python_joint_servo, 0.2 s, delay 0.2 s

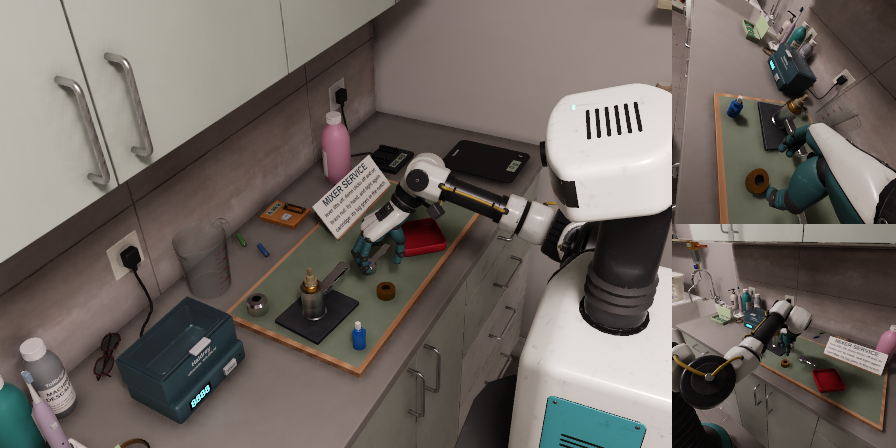R joints 13 56 94 79 -75 -38, 457 -444 110, 0 0 -100, 75 66 0, 53, tips 15 13 124, 24 80 125, 7 81 125, -10 40 66, -21 39 59. Torso joints 448. Base. Camera -8 564 1022, 40 -71 -59, -89 -45 -7
arm.servo_j([0.226, 0.980, 1.641, 1.387, -1.317, -0.664])
arm.gripper.move(0.053)
arm.move_thumb(0.015, 0.013, 0.124)
arm.move_index(0.024, 0.080, 0.125)
arm.move_middle(0.007, 0.081, 0.125)
arm.move_ring(-0.010, 0.040, 0.066)
arm.move_little(-0.021, 0.039, 0.059)
torso.move(0.448)
base.move(0.000, 0.000, 0.000)

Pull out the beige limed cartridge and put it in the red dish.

arm.servo_j([0.475, 0.795, 1.664, 1.223, -1.540, -0.544])
arm.gripper.move(0.034)
arm.move_thumb(0.015, 0.023, 0.124)
arm.move_index(0.024, 0.070, 0.125)
arm.move_middle(0.007, 0.069, 0.125)
arm.move_ring(-0.010, 0.040, 0.067)
arm.move_little(-0.020, 0.039, 0.060)
